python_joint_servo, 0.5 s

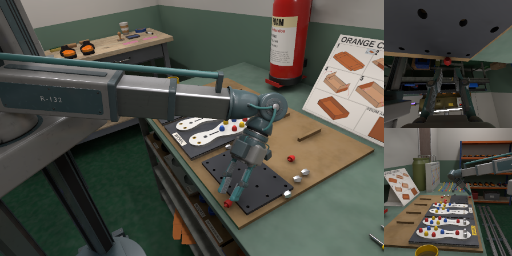R joints -29 77 107 107 -28 -110 137, 571 176 60, -23 -64 -73, 94 -33 0, 26. Torso joints 706. Base. Camera 740 -208 525, -46 70 -54, 87 47 -12
arm.servo_j([-0.512, 1.348, 0.107, 0.107, -0.496, -1.913, 2.392])
arm.gripper.move(0.026)
torso.move(0.706)
base.move(0.000, 0.000, 0.000)

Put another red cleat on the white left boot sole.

arm.servo_j([-0.516, 1.314, 0.111, 0.110, -0.498, -1.888, 2.402])
